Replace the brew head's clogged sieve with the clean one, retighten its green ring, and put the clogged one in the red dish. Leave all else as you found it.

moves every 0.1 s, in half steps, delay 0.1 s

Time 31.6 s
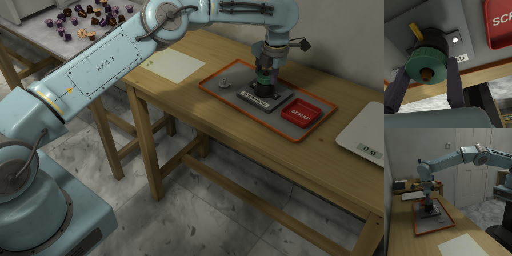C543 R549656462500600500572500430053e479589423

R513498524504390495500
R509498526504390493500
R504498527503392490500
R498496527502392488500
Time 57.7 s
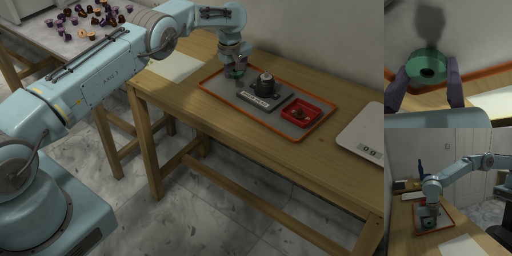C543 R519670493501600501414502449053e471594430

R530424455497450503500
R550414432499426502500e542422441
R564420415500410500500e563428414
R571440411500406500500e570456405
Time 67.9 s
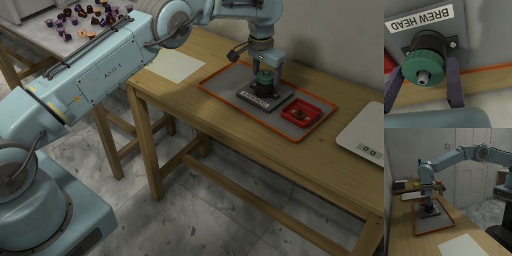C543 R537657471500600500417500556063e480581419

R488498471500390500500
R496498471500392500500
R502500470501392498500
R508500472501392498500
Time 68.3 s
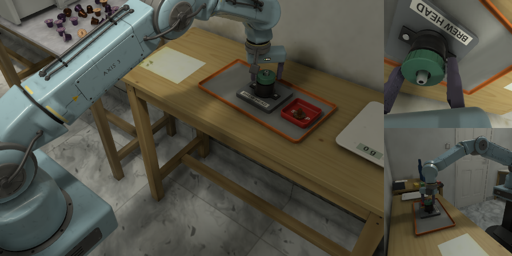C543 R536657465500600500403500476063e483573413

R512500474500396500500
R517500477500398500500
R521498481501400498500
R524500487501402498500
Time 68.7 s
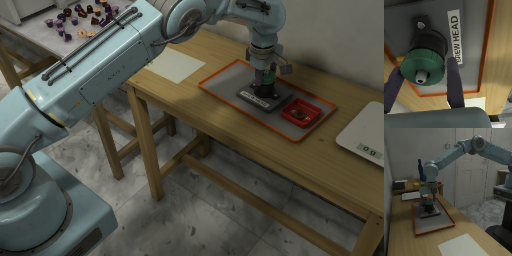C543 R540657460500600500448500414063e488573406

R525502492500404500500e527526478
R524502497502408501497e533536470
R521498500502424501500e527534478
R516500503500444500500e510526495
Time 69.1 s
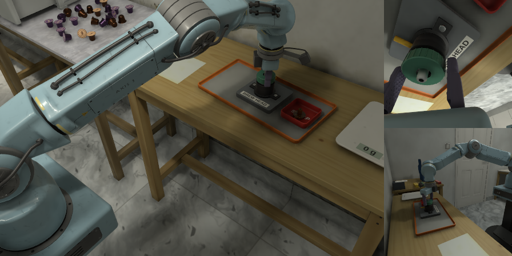C543 R545657459500600500513500401060e494580401

R509500505500468500500e502516504
R503500503e500506500
hold
hold
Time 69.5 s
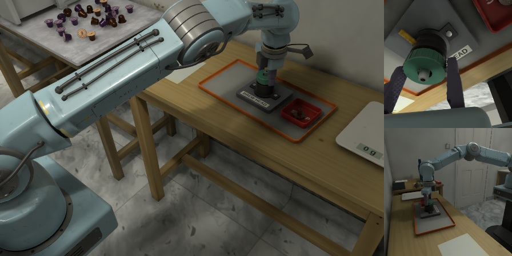C543 R546657460500600500527500404060e494582402

R497502503
R498500506500500500486
R498500506
hold
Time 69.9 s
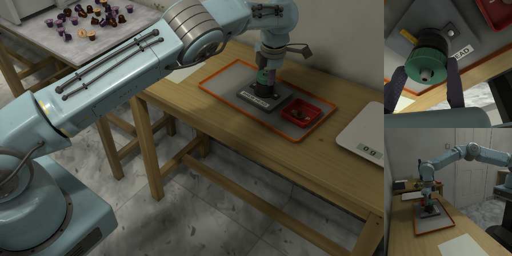C543 R546657461500600500527500404053e494582402

hold
R500500500500504500500
R496500499500520500500
R490502499500542500490
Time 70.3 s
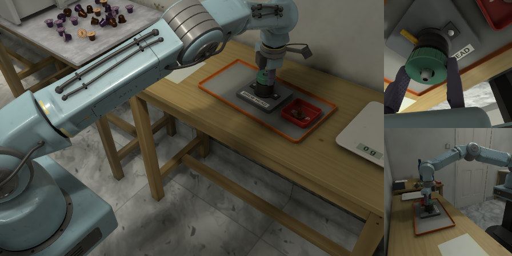C543 R545657460500600500520500402053e494581402

R484502500500566500500e481472516
R480502502500584500500e472466523
R479502506499594502500
R479502509499598502500
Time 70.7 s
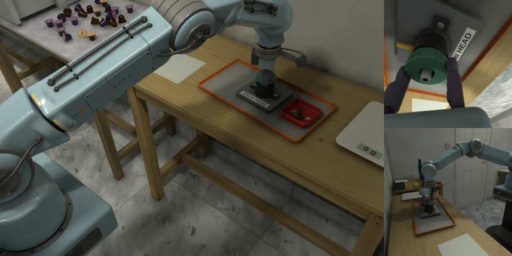C543 R541657461500600500461500408053e489576406

R481502513499600502500
R483502517499602502500
R486502520499604502500
R491502523497606503500
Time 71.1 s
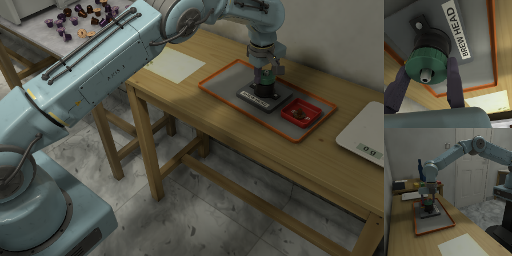C543 R538657465501600501408501461053e484574411

R495502525497608503500
R500504524497608503500
R503504524500610503500
R510504522500612503500
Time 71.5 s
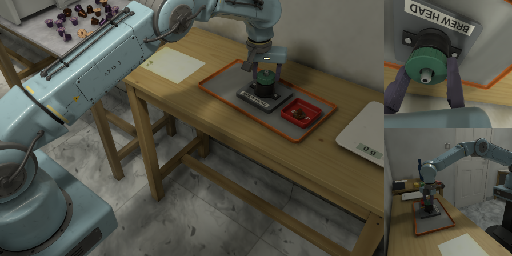C543 R538657470501600500409501541053e481579418

R514504520500614503500
R518504516503610503500
R521502513506608500500
R523502507508604499500
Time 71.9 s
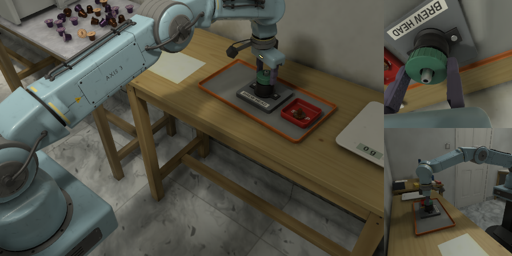C543 R542657473502600500470501596053e480589421

R523502504508604499500
R523502498510606501500
R524500494510604501500
R522500490510606501500
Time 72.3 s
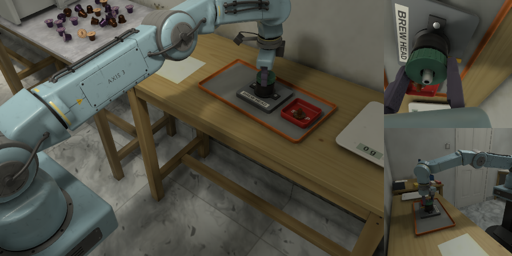C543 R547657473505600503547496588053e482594421

R519500484509606502500
R516502482507604504500
R511502478506608505500
R508502475503608505500
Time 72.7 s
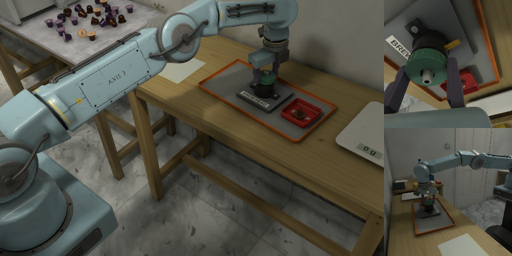C543 R550657469505600504596495527053e483593420

R501504474501610508500
R495504475499610510500
R491504477498610509500
R486504480496608507500
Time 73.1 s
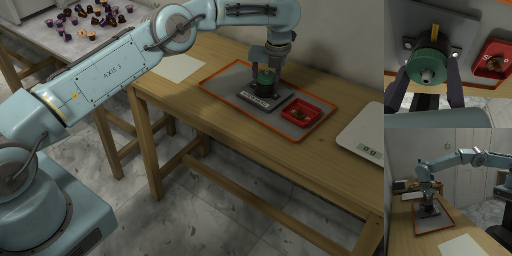C543 R550657464502600501585499447053e480590421

R480504483498610506500
R478504486499608504500
R481504492500588503500
R484504497500564503500
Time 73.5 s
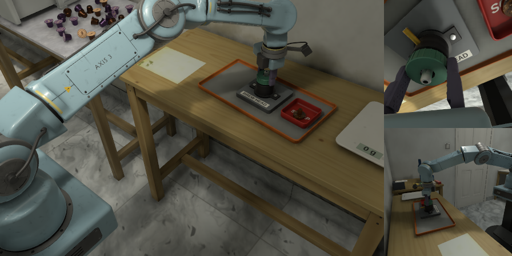C543 R546657461501600500524499403053e475586426

R490504499502536501500
R497504500502514501500e495504506
hold
R500504500
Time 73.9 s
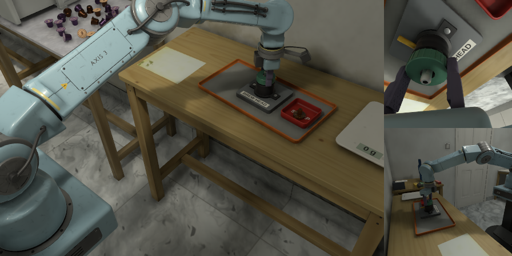C543 R544657460501600500507499400053e473586427

hold
R500500500500500500500
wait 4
R500500500500500500510
hold
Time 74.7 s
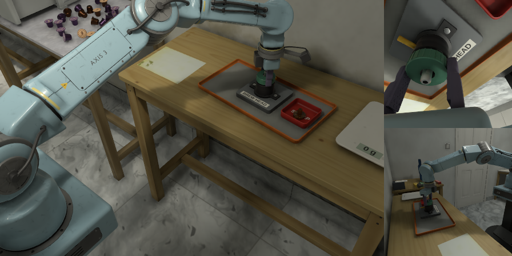C543 R544657460501600499506499400053e473585427

hold
hold
R500502500500498500500
R500502494502498501500
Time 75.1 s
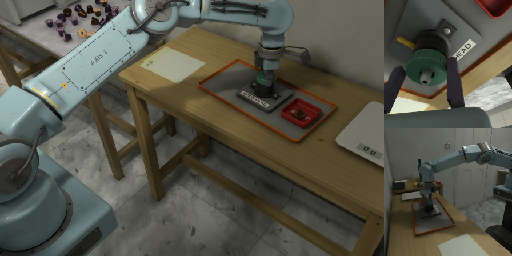C543 R544657460501600499507499400063e473585427

R502502494502488501500e499504502
R508500497500468500500
R516502503500440500500
R523500507502412501500
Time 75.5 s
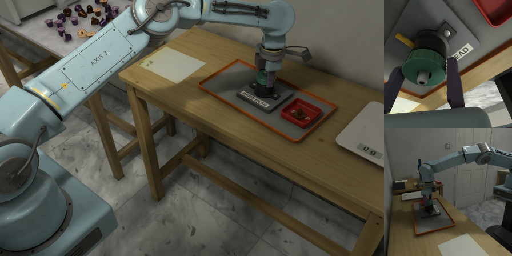C543 R546657460500600500532500405063e475587426

R525500514501396498500
R523500519502390494500
R518498526504390493500
R512498526504392493500
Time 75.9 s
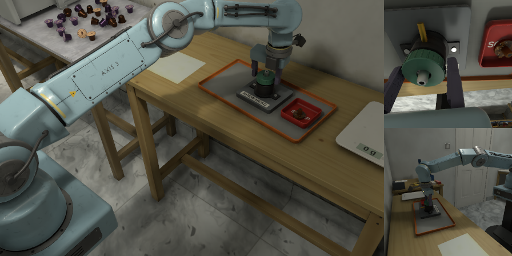C543 R551657464503600502591498458063e481592421

R507498529502392491500
R501496530499392489500
R494498529499390489500
R487498528498392490500
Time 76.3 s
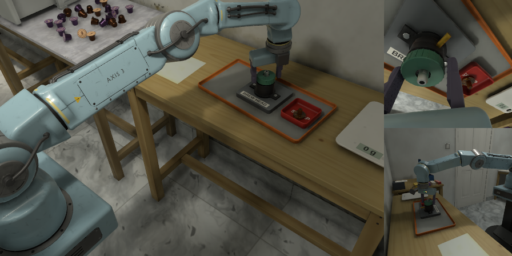C543 R551657470507600506592492539063e482593420

R482498524494392492500
R477500520491394495500
R474502515491396498500
R472504508492398501500
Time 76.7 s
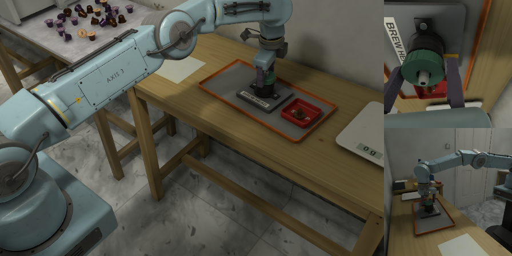C543 R547657475506600505535493594063e481593422

R472502502492400501500
R473502498493398502500
R472500492492398503500
R475502486493396502500
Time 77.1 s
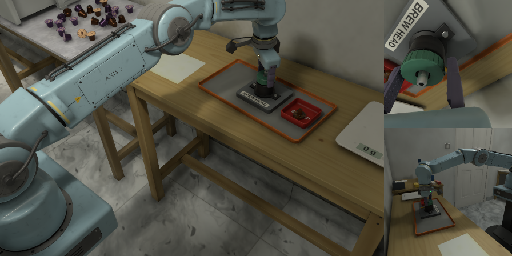C543 R541657474501600501459499591063e480588422

R477502481497394500500
R481498476500392500500
R485498474500392500500
R491500474500392500500
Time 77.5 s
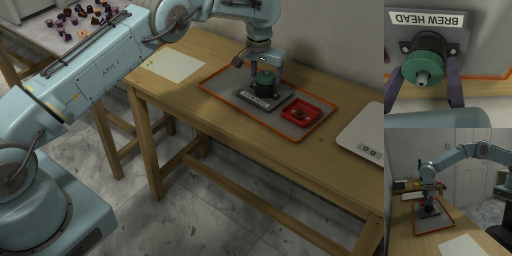C543 R536657469500600500405500532063e480578418

R498500472501392498500
R505500470501390498500e515474470
R511498472500394500500e516486472
R514500475500396500500
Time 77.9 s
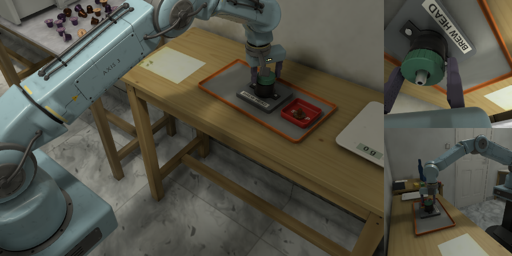C543 R537657463500600500412500452063e483573412

R518500479503398500500
R523498483503398500500
R525500490500402500500
R524502494500404500500e529530475
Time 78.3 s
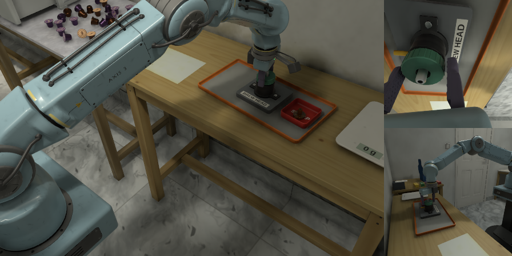C543 R541657460500600500470500404063e489575406

R524500497501412498497e536534470
R521498500501432498500e524530481
R515500505500452500500
R505502504500474500500
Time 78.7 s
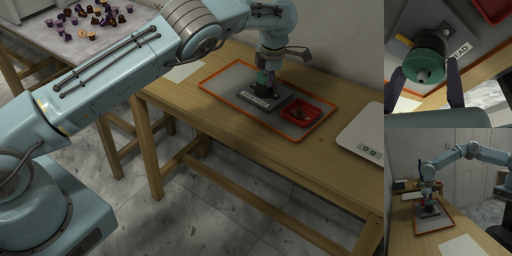C543 R546657460500600500524500403060e494581402

hold
hold
hold
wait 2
R502500504
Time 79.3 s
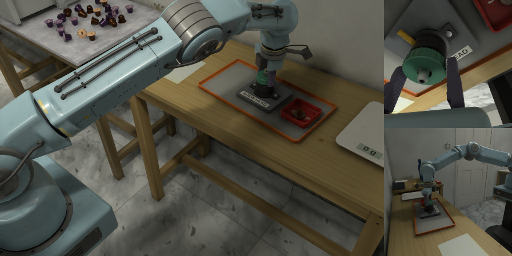C543 R546657460500600500527500404060e494581402

R499500507500500500486
hold
hold
hold
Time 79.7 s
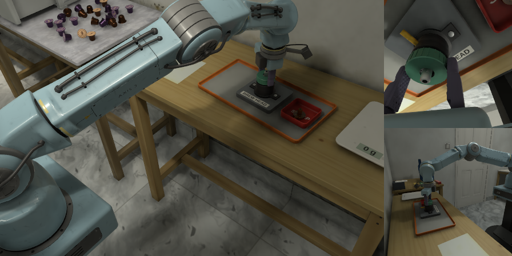C543 R546657461500600500527500404053e493582403

R500500500500504500500
R496500499500520500500
R490502499500540500490
R483502501499570502500e480476517
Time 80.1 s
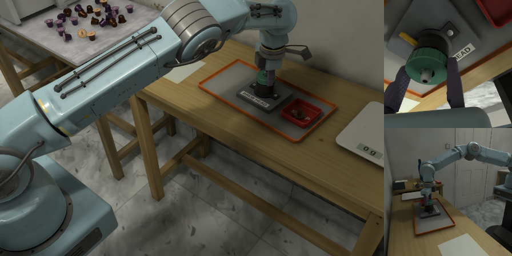C543 R545657460500600500511500401053e493580403

R476502503499594502500e462466538
R478502507499602502500e459472542
R478502510499600502500e469484534
R481502516499600502500
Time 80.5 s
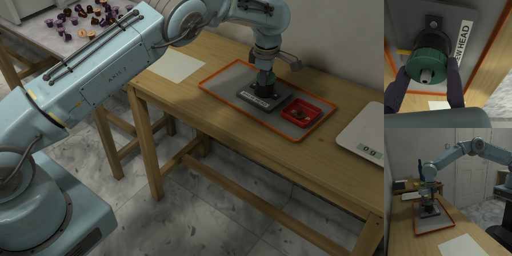C543 R540657462500600501441501419053e485574410

R484502518499602502500
R487502521497604503500
R491502523497608503500
R496502526497610503500
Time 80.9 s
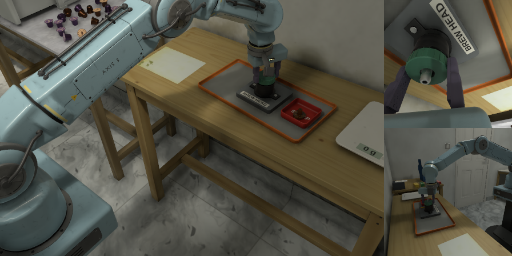C543 R537657466501600501401501485053e480575416

R502504525499610504500
R506504524499608504500
R510504522500608503500
R516504519503608503500
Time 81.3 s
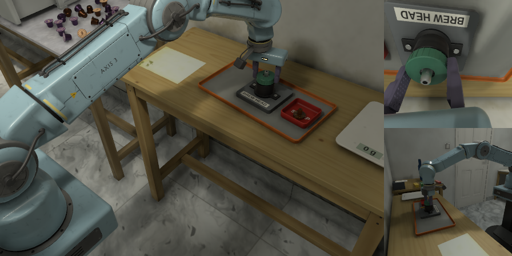C543 R539657471501600500423501563053e478583422

R518504516504606501500
R522502511506606500500
R523502507508604499500
R524502502510604501500
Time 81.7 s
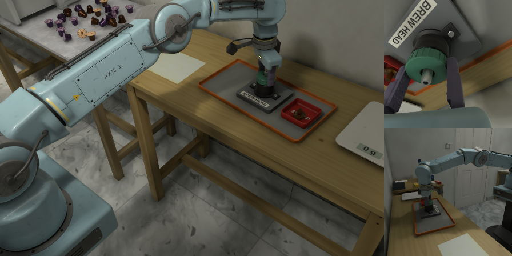C543 R543657474503600500491500600053e479591423

R523502498511604499500
R524502494513604500500
R522500490512606502500
R519502484510606503500
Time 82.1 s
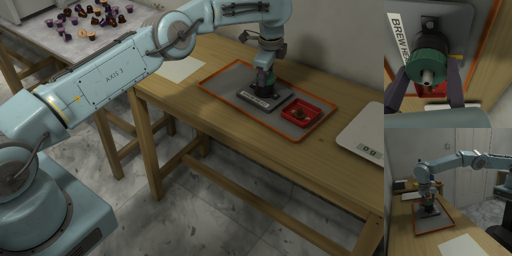C543 R548657472505600503565495576053e481595422

R516502482507608504500
R511502478505608504500
R507504477500604506500
R501504477499600507500
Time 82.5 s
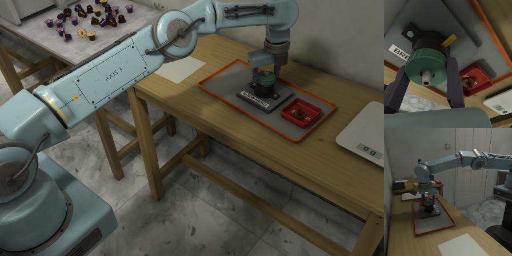C543 R551657468504600503600496506053e481594421

R495504478499602507500e487494512
R490502478498602509500e483494514
R489502482498592509500
R486502486499580507500
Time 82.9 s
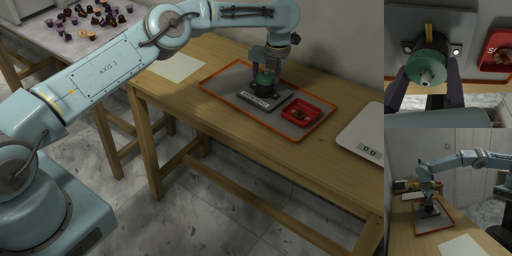C543 R549658463502600500577499437053e478592425

R488502490502566504500
R490502494500550503500
R493502496500534503500
R494502498502520501500
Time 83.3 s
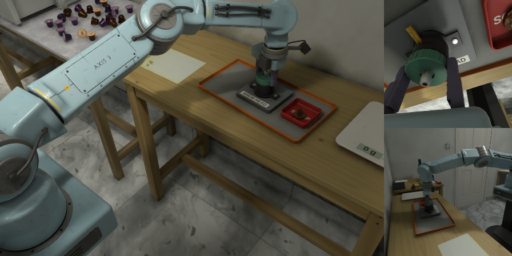C543 R547658461501600499548499412053e475590427

R496500499502512501500
hold
R500500500
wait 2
R500500500502502501511
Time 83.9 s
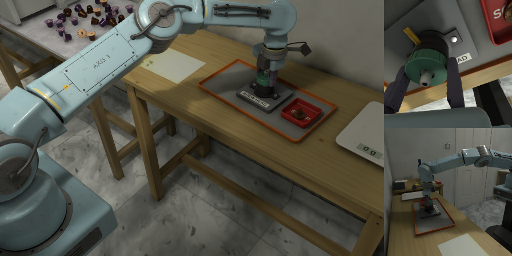C543 R547658461501600500545499411053e474590427

hold
hold
hold
hold
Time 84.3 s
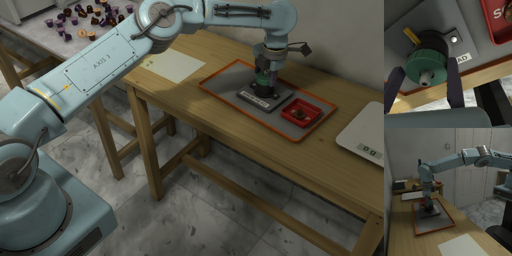C543 R547658461500600500544500410064e475590427

R501498496
R504492493
R502482494
R500472497
R500448500
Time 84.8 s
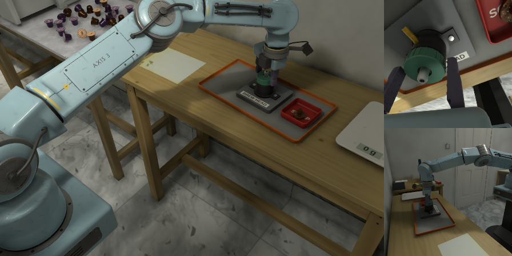C543 R547655460500600500544500410064e474587427

R498426499500500500503
R489414488
R474416478499500502505
R460432466
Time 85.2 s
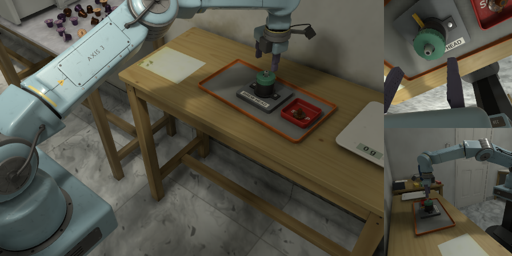C543 R545639458500600500544500410069e470575426

R453454460
R460476466
R474492478
R489502491
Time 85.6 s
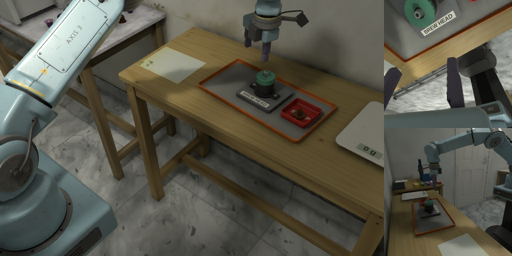C543 R537630451500600500544501410071e460563427

hold
hold
hold
hold
